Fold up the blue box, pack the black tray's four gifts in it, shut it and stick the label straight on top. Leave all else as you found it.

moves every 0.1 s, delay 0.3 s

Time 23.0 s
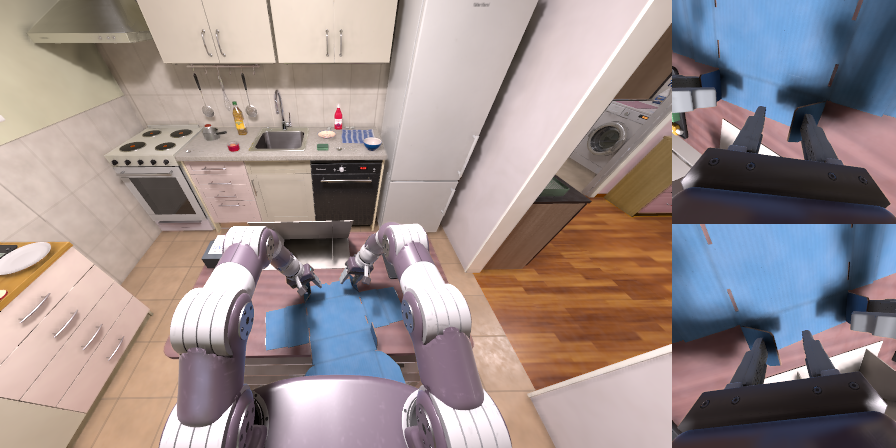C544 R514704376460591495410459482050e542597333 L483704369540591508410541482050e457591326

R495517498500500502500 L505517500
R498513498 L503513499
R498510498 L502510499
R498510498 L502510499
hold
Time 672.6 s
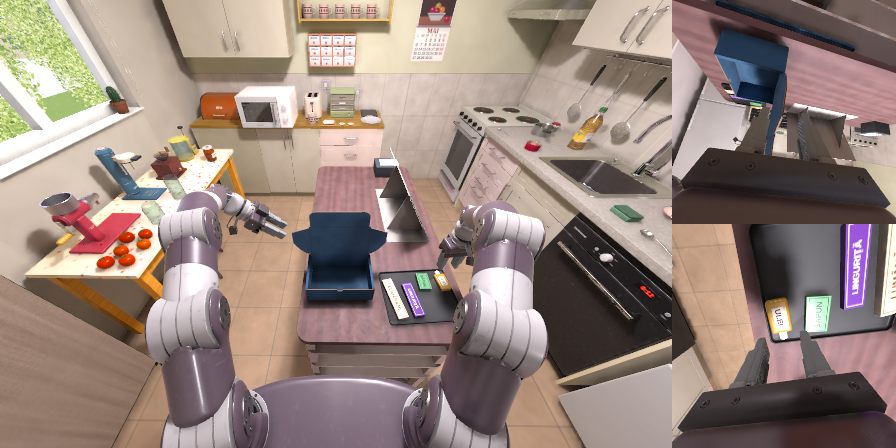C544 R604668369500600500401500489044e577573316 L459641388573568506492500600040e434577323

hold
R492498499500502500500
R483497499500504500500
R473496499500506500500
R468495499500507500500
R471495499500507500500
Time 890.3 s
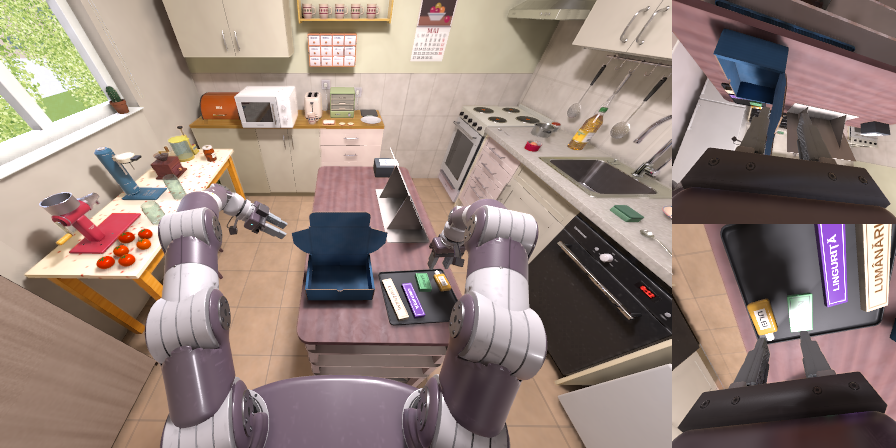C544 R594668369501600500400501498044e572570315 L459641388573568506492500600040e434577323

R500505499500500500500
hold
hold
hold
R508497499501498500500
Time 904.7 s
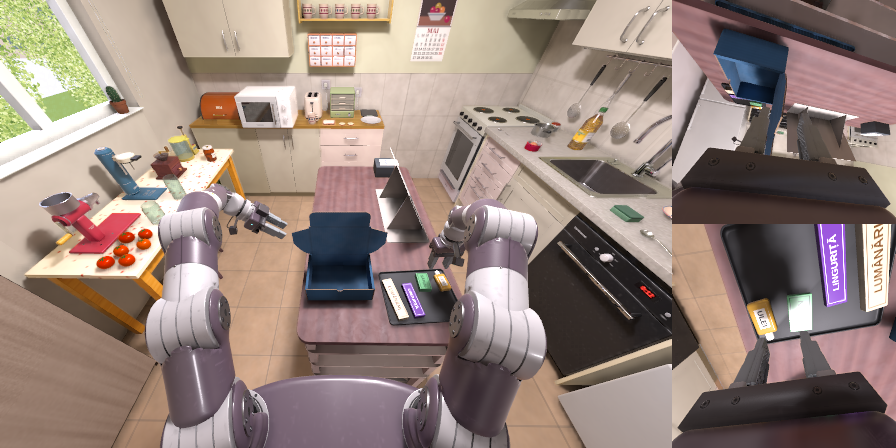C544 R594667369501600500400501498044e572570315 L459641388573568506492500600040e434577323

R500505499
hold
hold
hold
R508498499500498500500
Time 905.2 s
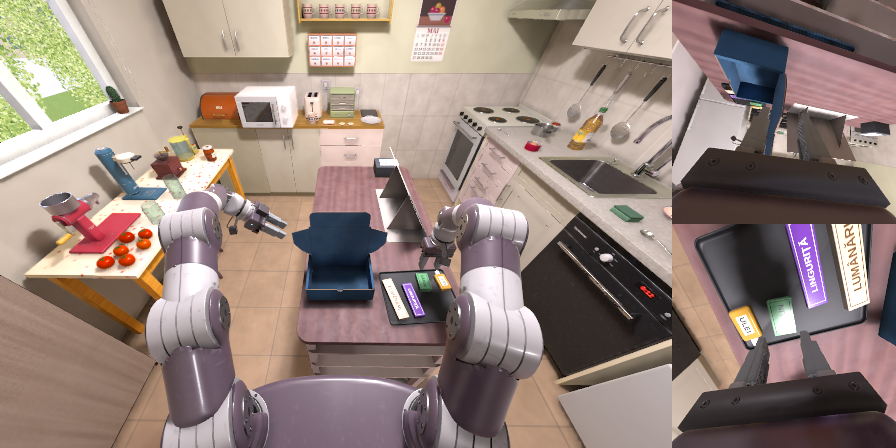C544 R588669369500600499400500503044e569570316 L459641388573568506492500600040e434577323

R517497499500496500500
R526496499501494500500
R531495498501492500500
R529496498500493499500
R523497499500495499500
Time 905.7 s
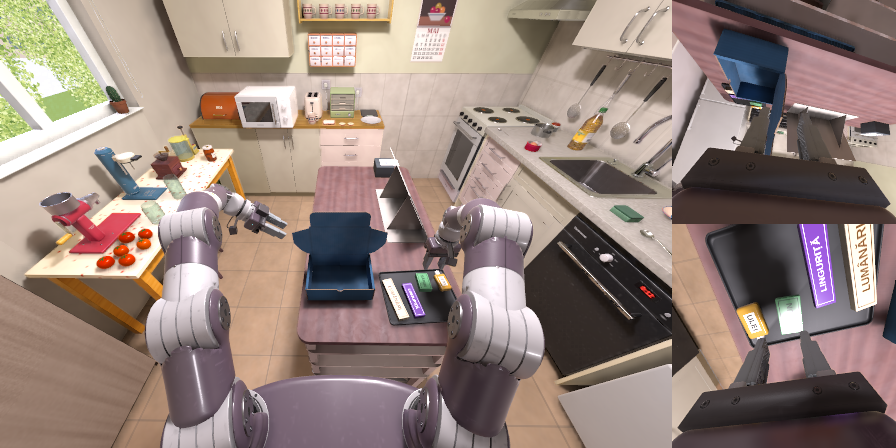C544 R593668369499600499400499499044e571571316 L459641388573568506492500600040e434577323

R513502499500497500500
R504505499
hold
R499501499500500499500
hold
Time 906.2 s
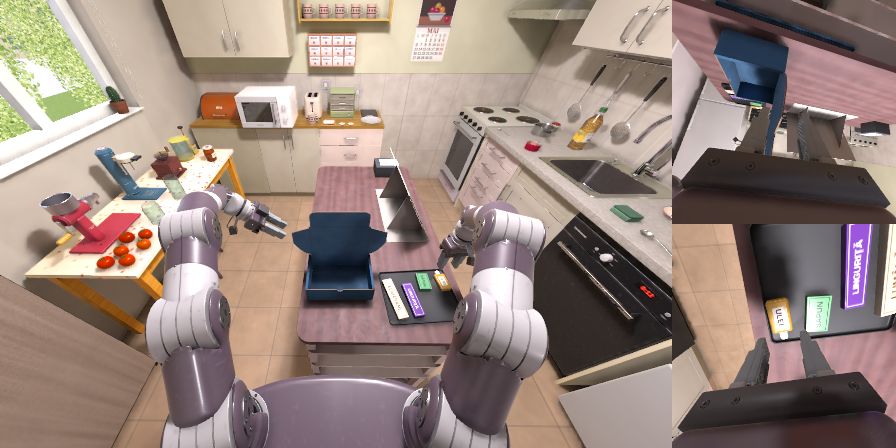C544 R604668368499600500401499489044e578573315 L459641388573568506492500600040e434577323

hold
R491498499500502500500
R482497499500504500500
R474495499500506500500
R469494499500508500500
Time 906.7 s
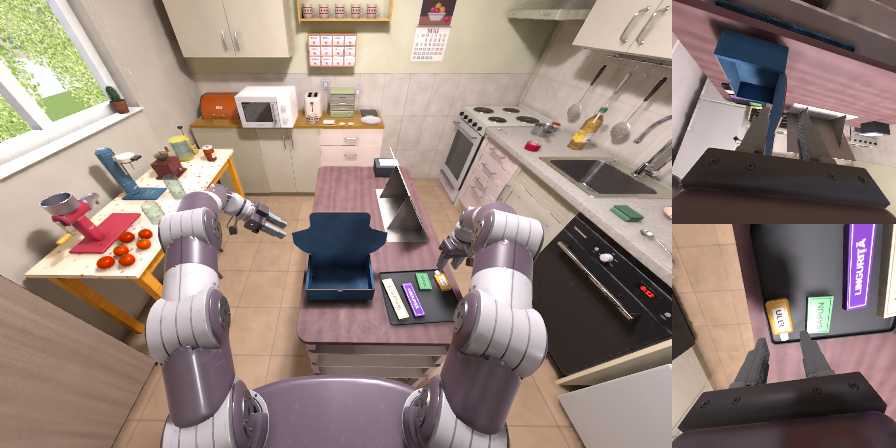C544 R604669368500600500401500489044e578574316 L459641388573568506492500600040e434577323

R471495499500507500500
R477497499500506501500
R487502499
R496506499
R500505499
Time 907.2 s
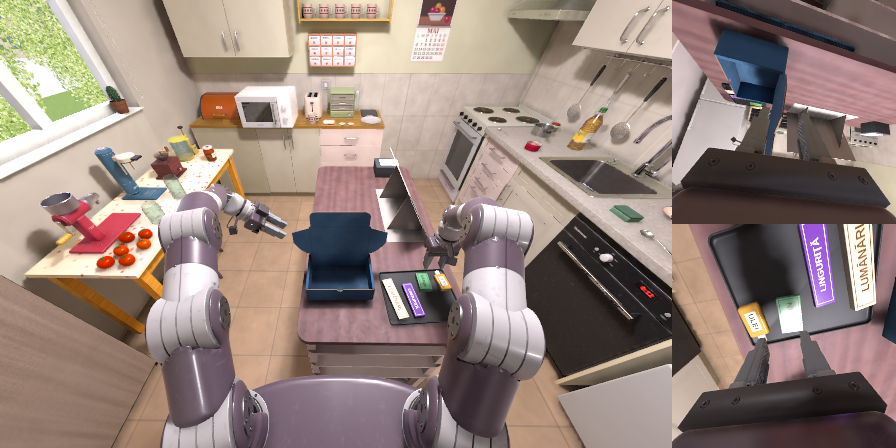C544 R590667369501600500400501501044e571570315 L459641388573568506492500600040e435577323

hold
hold
hold
R508498499500498500500
R517497500500496500500
R526496500500494500500
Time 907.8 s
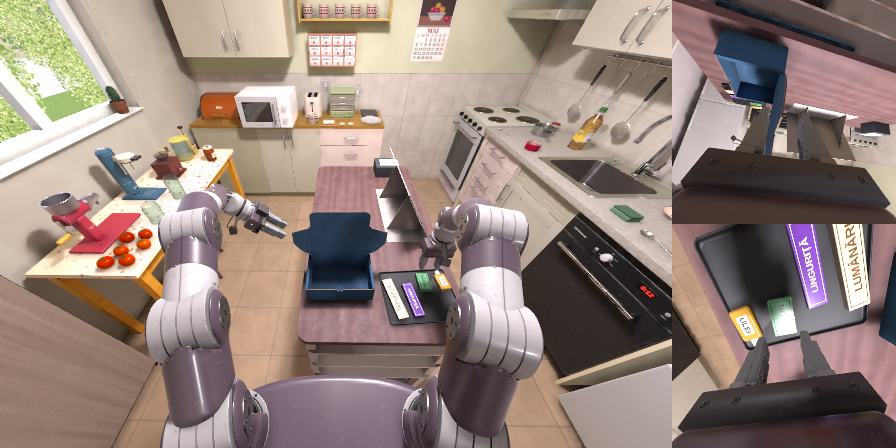C544 R588669369499600500400499503044e569570316 L459641388573568506492500600040e434577323

R531495499501493499500
R529495499501493499500
R522496499500495500500
R512502498500497500500
R504505499
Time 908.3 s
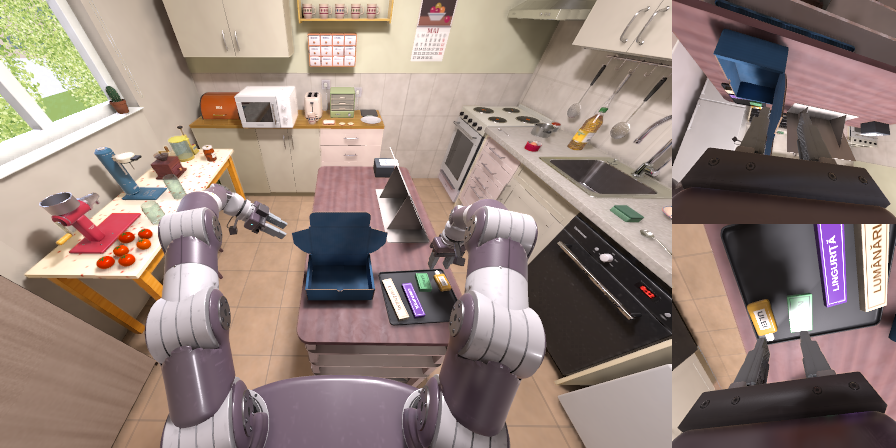C544 R598668369500600500400500495044e574572315 L459641388573568506492500600040e434577323

R500504499
R499501499
hold
hold
R492498499500502500500
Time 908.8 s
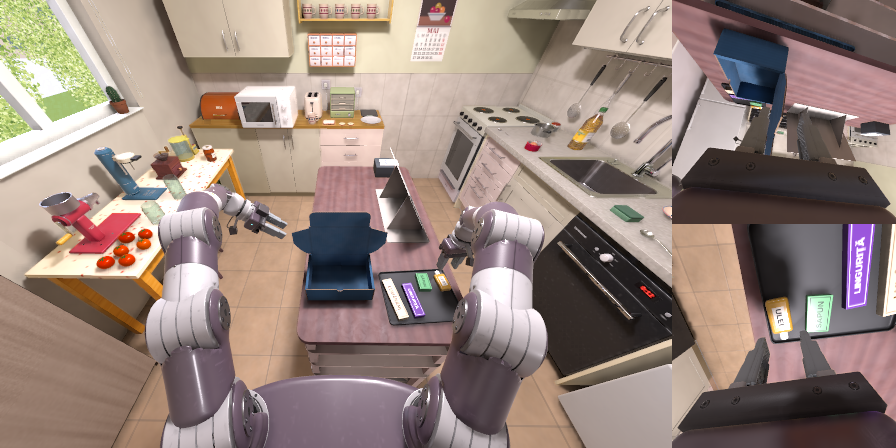C544 R604669369500600500401500489044e578574316 L459641388573568506492500600040e434577323

R483497499500504500500
R473496499500506500500
R468495498500507500500
R471495498500507500500
R477497499500506500500
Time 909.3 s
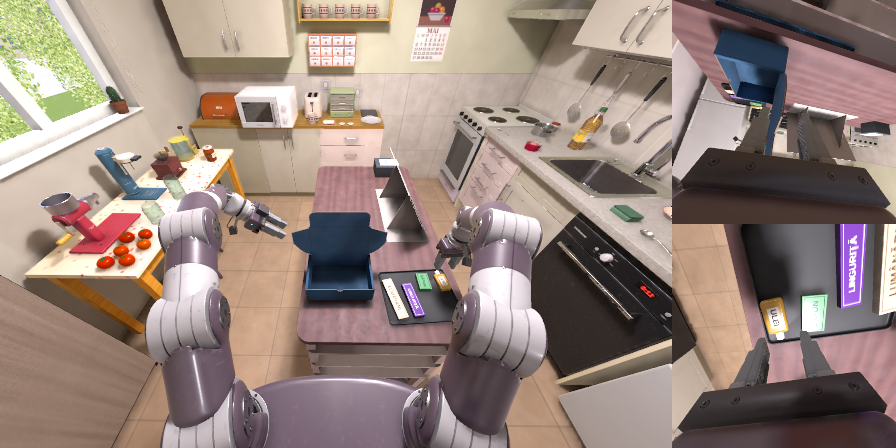C544 R600668369500600500400500492044e576573316 L459641388573568506492500600040e434577323

R487502499
R496506499
R500504499500500501500
hold
hold
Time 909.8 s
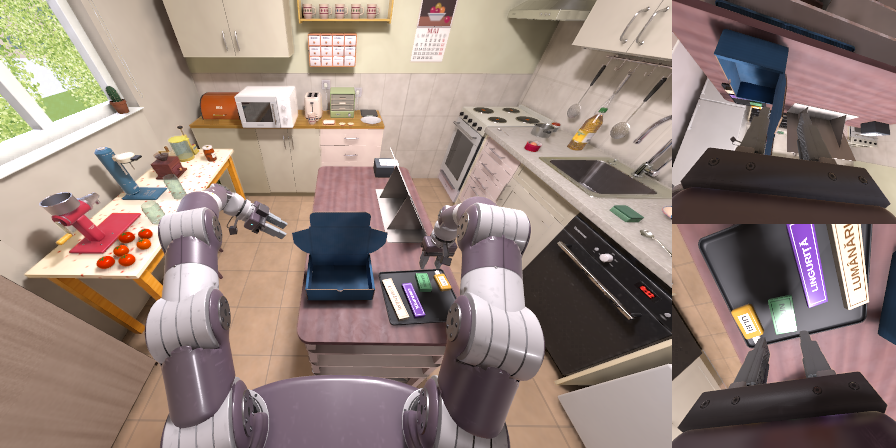C544 R588668369501600500400501503044e569569315 L459641388573568506492500600040e435577323

R500499499
R502499499
R508498499500498500500
R517497499500496500500
R526496499500494500500
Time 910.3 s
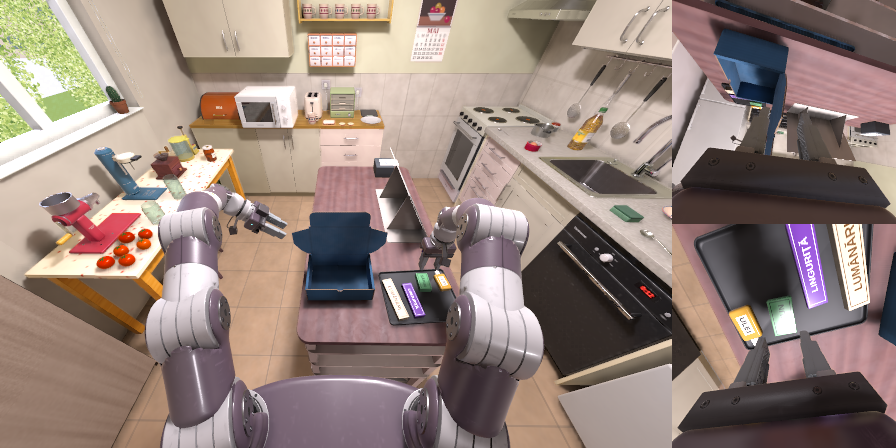C544 R588669369500600500400500503044e569570316 L459641388573568506492500600040e434577323

R531496499500492500500
R529496499500493500500
R523497499500494499500
R513502498
R504505499
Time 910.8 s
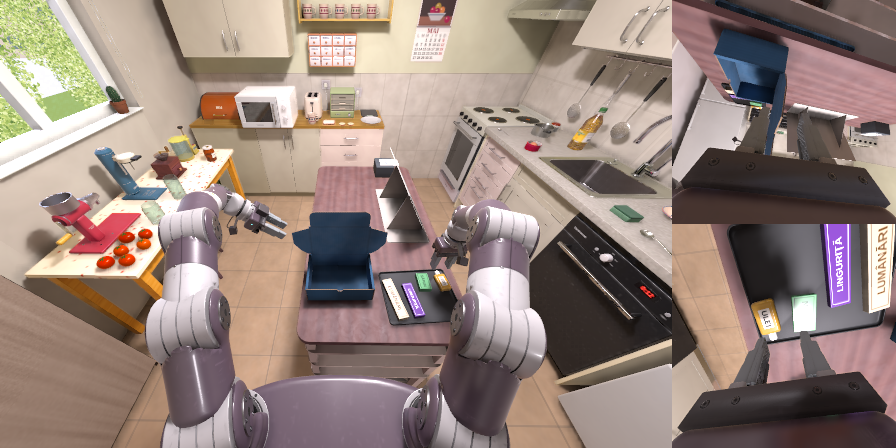C544 R600667369499600500400499493044e574572316 L459641388573568506492500600040e434577323

R499504499
hold
hold
R500499499
R499499499
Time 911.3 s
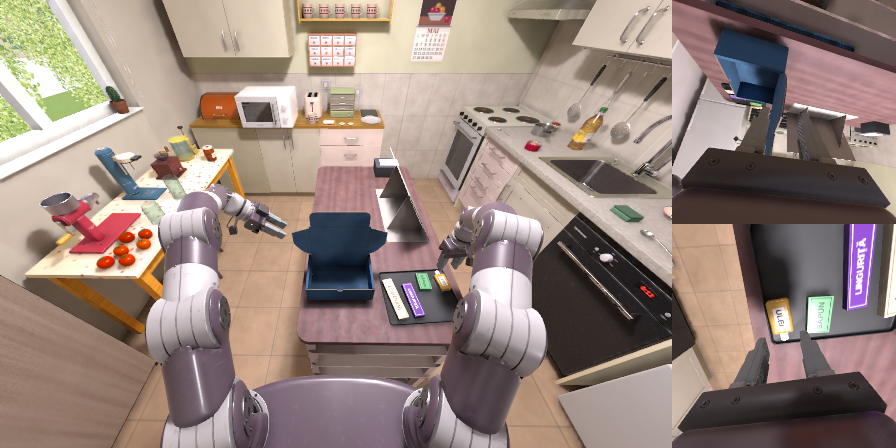C544 R604669369500600499401500489044e578574316 L459641388573568506492500600040e434577323

R492498499500502500500
R483497499500504500500
R473496499500506500500
R468495499500508500500
R470495499500507501500
R477497499500505501500
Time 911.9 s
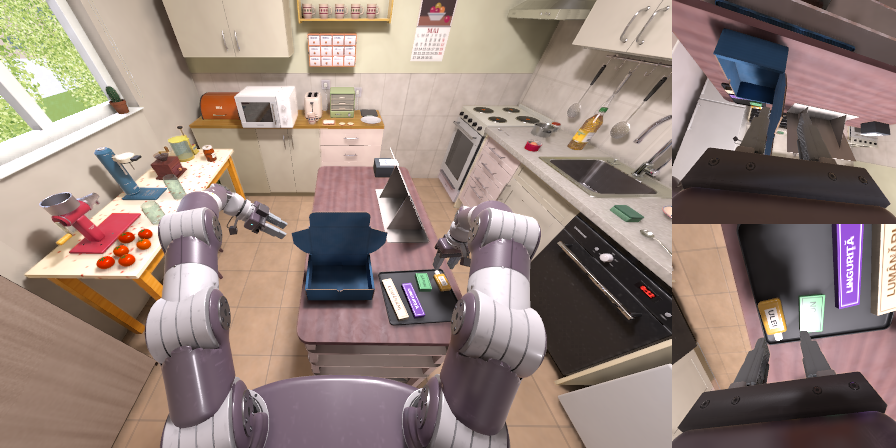C544 R599668369500600499400500493044e576573316 L459641388573568506492500600040e434577323

R488501499500503500500
R496506498
hold
R500501499
hold
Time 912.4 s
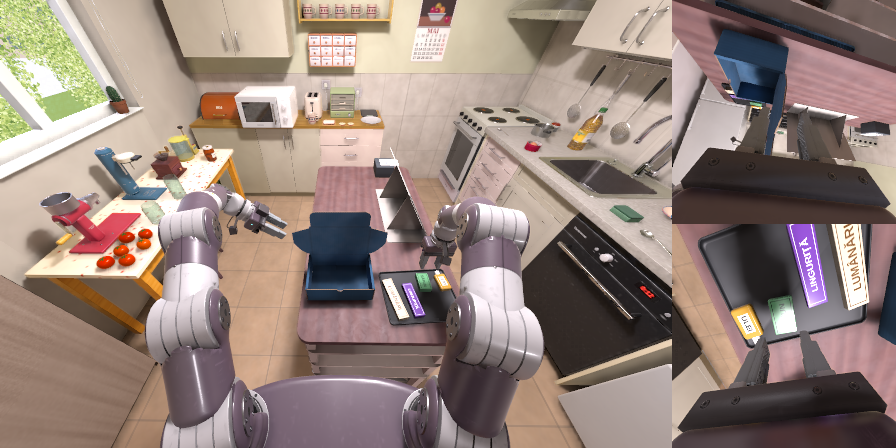C544 R588668369501600499400501503044e569569315 L459641388573568506492500600040e434577323

hold
R508498499501498500500
R517497499501496500500
R527496499500494500500
R532495499500493500500
R529496499500493500500
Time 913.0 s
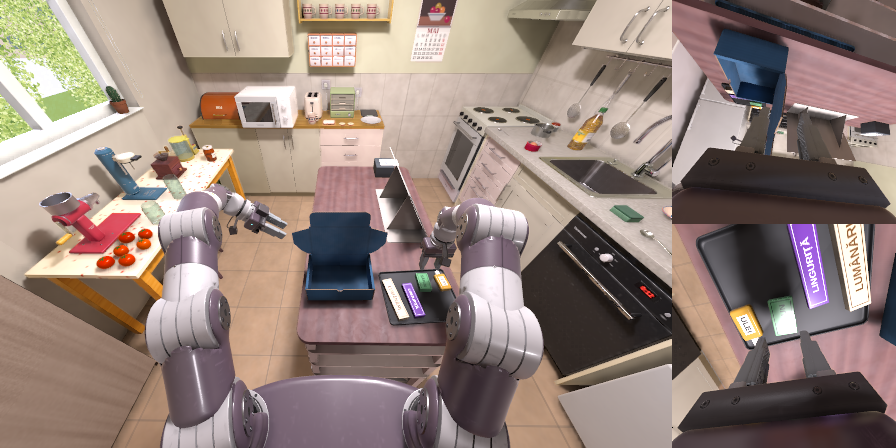C544 R589669369500600500400500501044e570570316 L459641388573568506492500600040e435577323

R522497499500494500500
R512502498
R504505499
R500504499
hold
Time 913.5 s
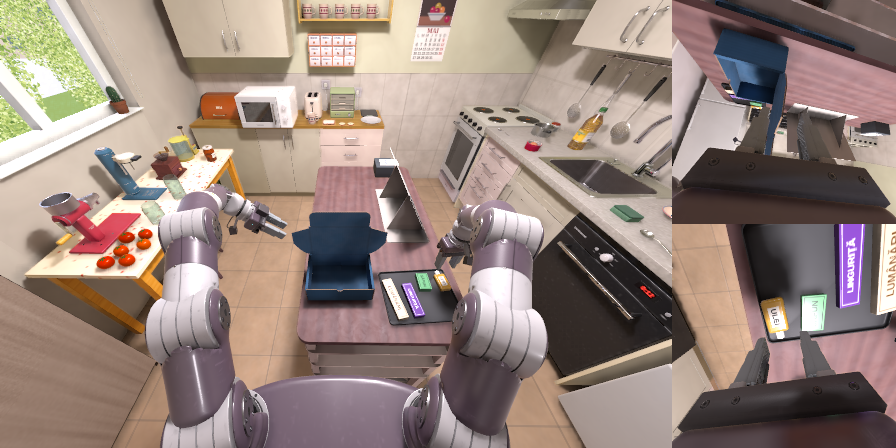C544 R603667369499600500401499490044e577573315 L459641388573568506492500600040e434577323

hold
R492498499500502500500
R482497499500504500500
R473496499500506500500
R469495499500507500500
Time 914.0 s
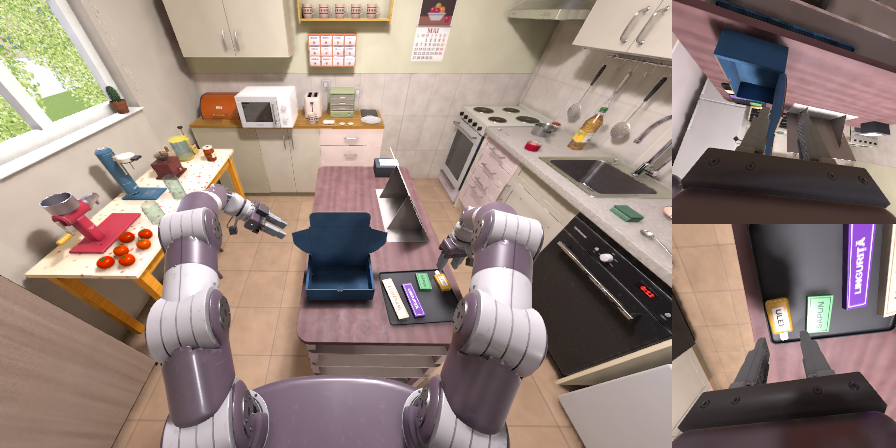C544 R604669369500600500401500489044e578574316 L459641388573568506492500600040e434577323

R471495498500507500500
R477496498500506500500
R487501499
R496506499
hold
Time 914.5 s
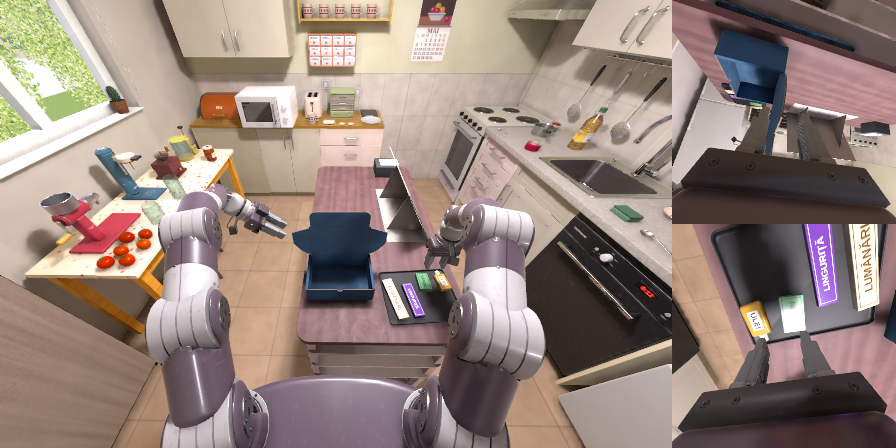C544 R591667369500600500400500500044e571570315 L459641388573568506492500600040e434577323

R501501499
hold
hold
R508498499500498500500
R517497499501496500500
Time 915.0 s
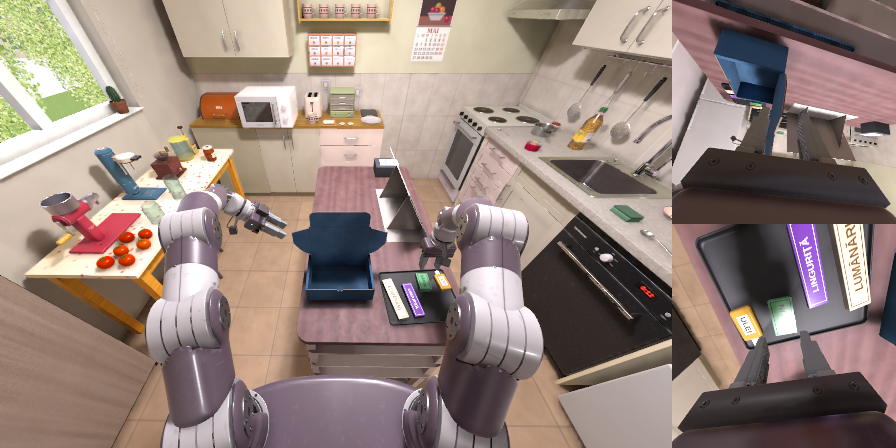C544 R588669369500600500400500503044e569570316 L459641388573568506492500600040e434577323

R526497499501494500500
R531496499501493499500
R529496499501493499500
R522497499501494499500
R512501499
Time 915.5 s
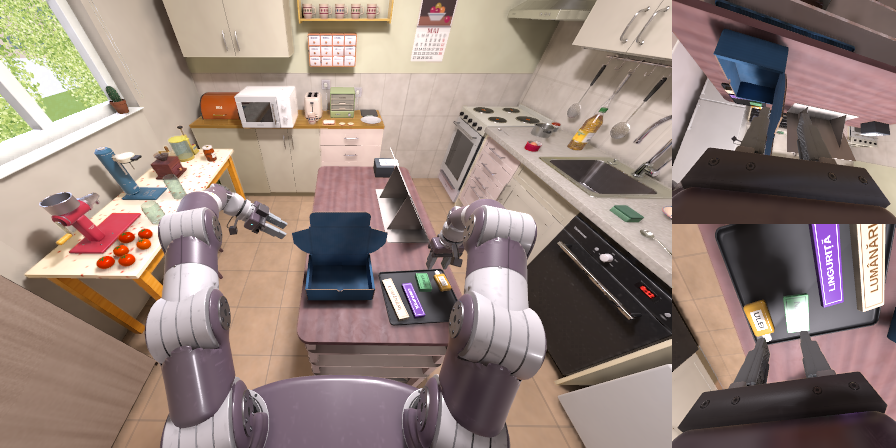C544 R596668369500600500400500496044e573571315 L459641388573568506492500600040e434577323

R504505499
R500504499500500500500
hold
hold
hold
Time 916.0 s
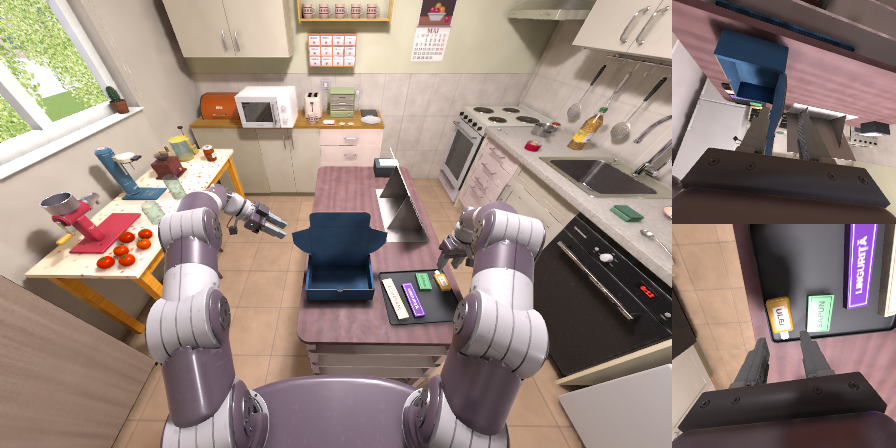C544 R604669369501600501401501489044e577573315 L459641388573568506492500600040e434577323

R492498499500502500500
R482497499500504500500
R473495499499506500500
R468495499499508501500
R470495499499507501500
R477497498499505501500
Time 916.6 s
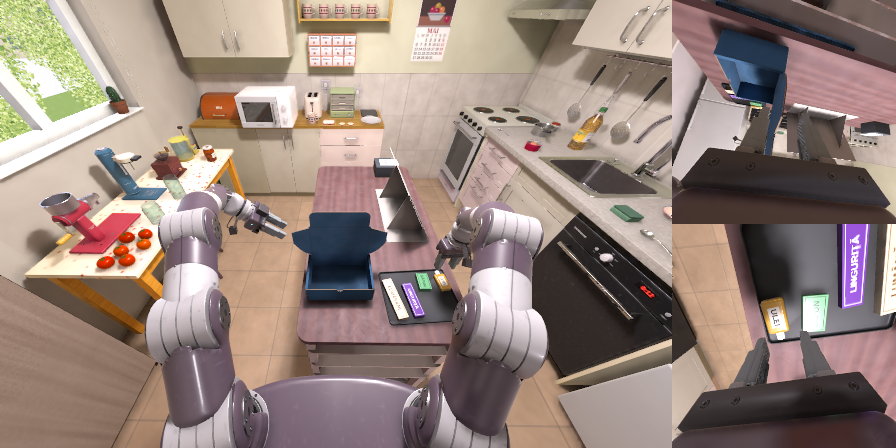C544 R601669369501600501400501492044e575572315 L459641388573568506492500600040e434577323

R487502499500503501500
R496506499
R500504499500500500500
hold
R500499499
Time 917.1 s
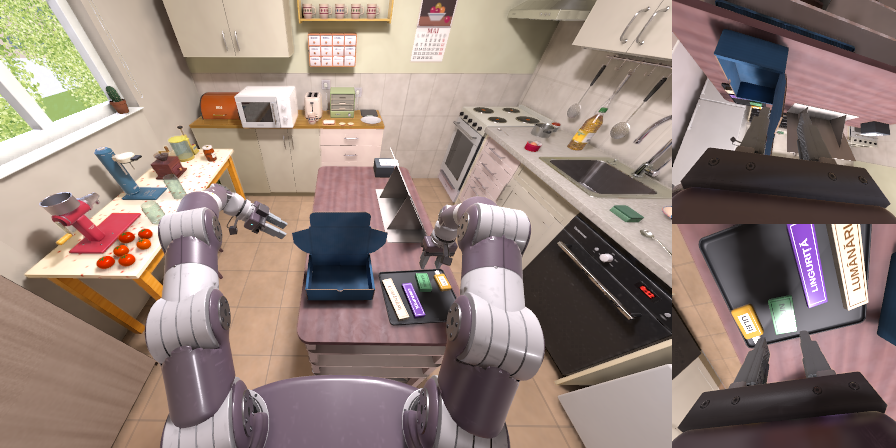C544 R588668369500600500400500503044e569569315 L459641388573568506492500600040e435577323

hold
R501499499
R508498499500498500500
R517497499501496500500
R526496499501494500500
R532496499501493499500
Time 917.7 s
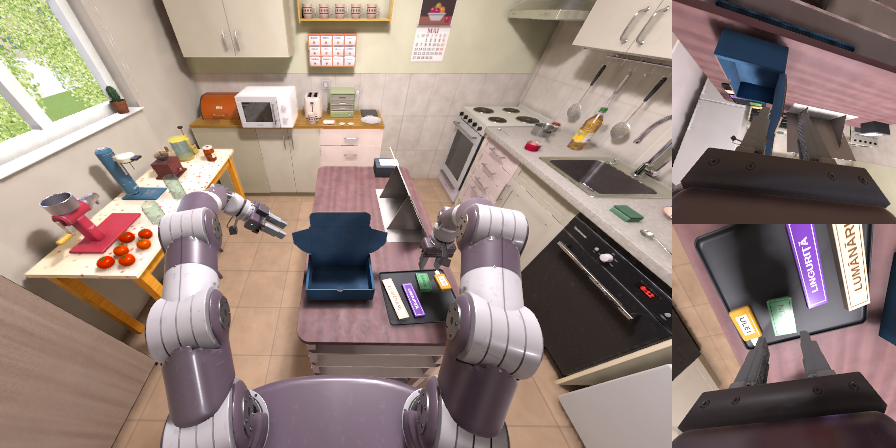C544 R588669369500600500400500503044e569570316 L459641388573568506492500600040e434577323

R530496499501493499500
R523497499501494499500
R512501499
R503505499
R500504499
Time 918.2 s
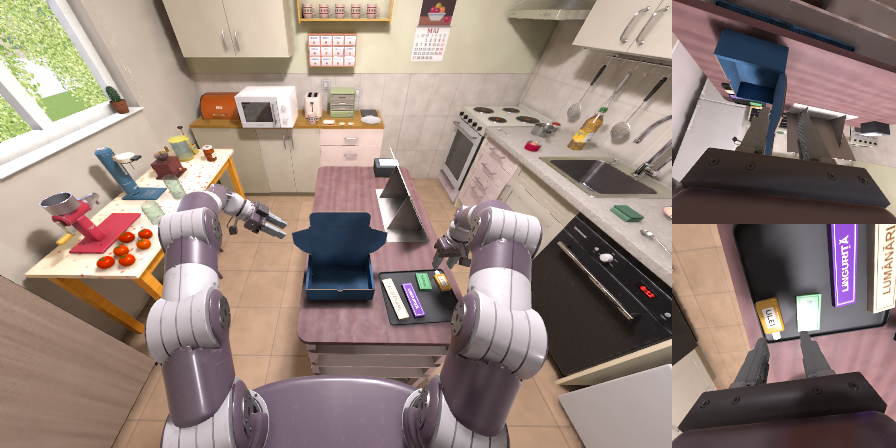C544 R601667369500600501400500492044e576572315 L459641388573568506492500600040e434577323

hold
hold
hold
R491498499500502500500
R482497499500504500500
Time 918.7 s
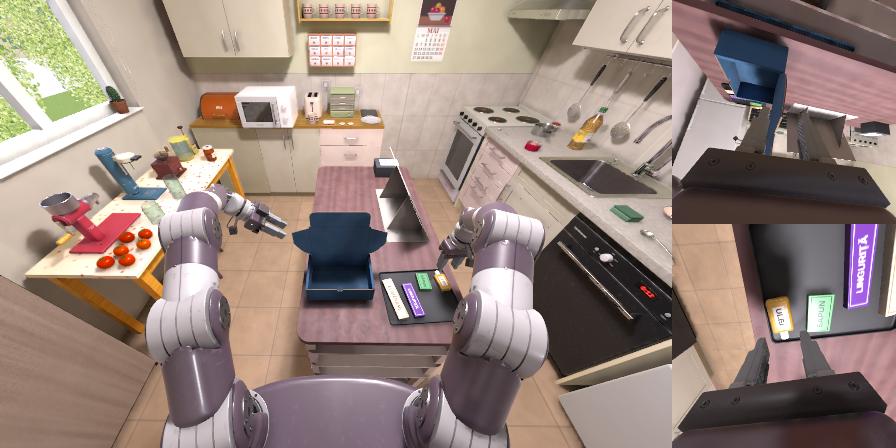C544 R604669369501600501401501489044e578573315 L459641388573568506492500600040e434577323

R473496499499506501500
R469495498499508501500
R471495499499507501500
R477497498499505501500
R487502498
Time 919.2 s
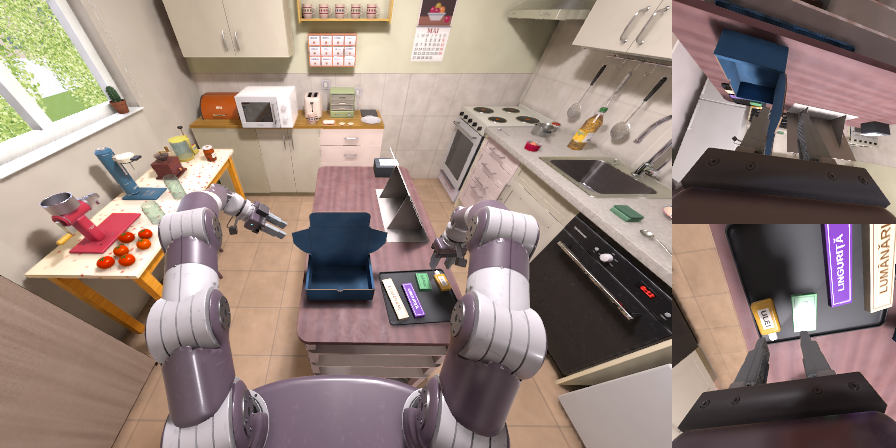C544 R596668369500600501400500496044e574571315 L459641388573568506492500600040e434577323

R496506499500501500500
hold
hold
R500499499
hold
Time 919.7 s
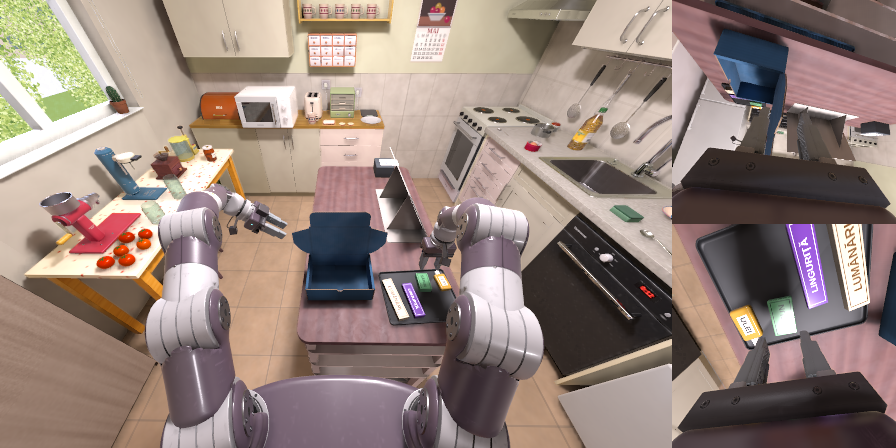C544 R588669369500600500400500503044e569570316 L459641388573568506492500600040e434577323

R501499499
R508498499500498500500
R517497499501496500500
R526496499501494500500
R531496499501493499500
R529496499501493499500
R523497500501494499500
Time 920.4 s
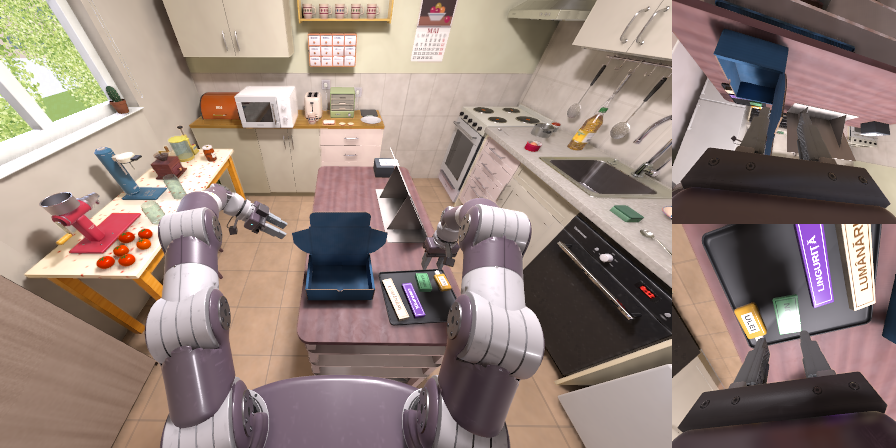C544 R592668369500600500400500500044e571570315 L459641388573568506492500600040e434577323

R512501500
R503505499500499500500
R500504499
hold
hold
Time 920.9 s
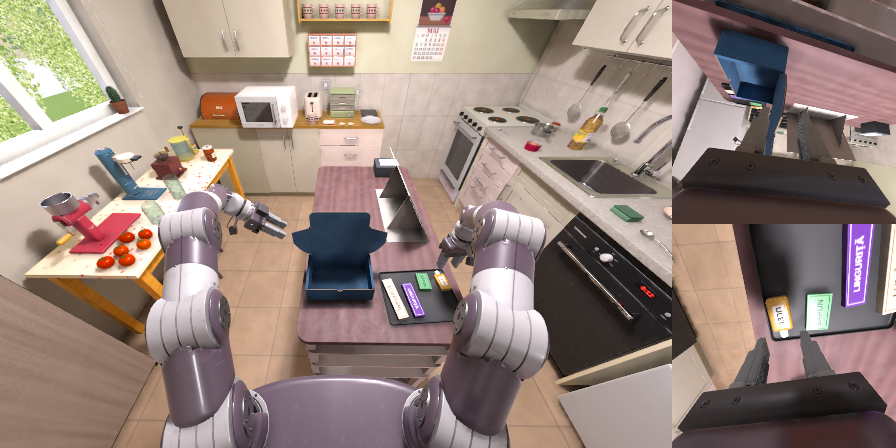C544 R604668369501600501401501489044e577573315 L459641388573568506492500600040e434577323

R499499498
R498499498
R492498499500502500500
R483497499500504500500
R474495499499506500500
